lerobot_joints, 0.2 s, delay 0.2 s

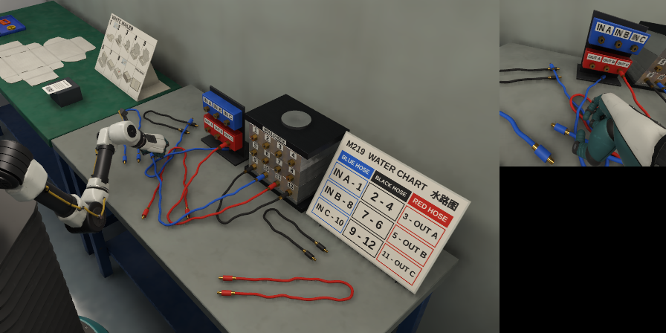R joints 18 16 98 -8 -80 68, 543 -379 905, 33 18 -93, 47 -88 0, 9, tips 18 29 106, 18 64 107, 7 43 74, -10 40 66, -22 39 59. Torso joints 363. Base. Camera -837 -871 2010, 77 7 -64, 10 -99 1
{"j1.pos": 18.2, "j2.pos": 16.0, "j3.pos": 98.4, "j4.pos": -8.1, "j5.pos": -79.9, "j6.pos": 68.3, "grip.pos": 10, "thumb_x.pos": 17.9, "thumb_y.pos": 29.4, "thumb_z.pos": 106.1, "index_x.pos": 17.6, "index_y.pos": 64.4, "index_z.pos": 107.4, "middle_x.pos": 6.7, "middle_y.pos": 43.3, "middle_z.pos": 74.3, "ring_x.pos": -9.7, "ring_y.pos": 39.8, "ring_z.pos": 65.8, "little_x.pos": -21.7, "little_y.pos": 38.9, "little_z.pos": 59.4, "t1.pos": 363.0, "forward.pos": 0.0, "left.pos": 0.0, "turn_left.pos": 0.0}

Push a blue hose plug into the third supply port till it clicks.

{"j1.pos": 22.4, "j2.pos": 10.2, "j3.pos": 89.4, "j4.pos": -16.7, "j5.pos": -79.7, "j6.pos": 67.6, "grip.pos": 10, "thumb_x.pos": 18.0, "thumb_y.pos": 29.2, "thumb_z.pos": 106.1, "index_x.pos": 17.6, "index_y.pos": 64.2, "index_z.pos": 107.4, "middle_x.pos": 6.7, "middle_y.pos": 43.4, "middle_z.pos": 74.5, "ring_x.pos": -9.7, "ring_y.pos": 39.8, "ring_z.pos": 65.7, "little_x.pos": -21.3, "little_y.pos": 39.4, "little_z.pos": 59.0, "t1.pos": 363.0, "forward.pos": 0.0, "left.pos": 0.0, "turn_left.pos": 0.0}
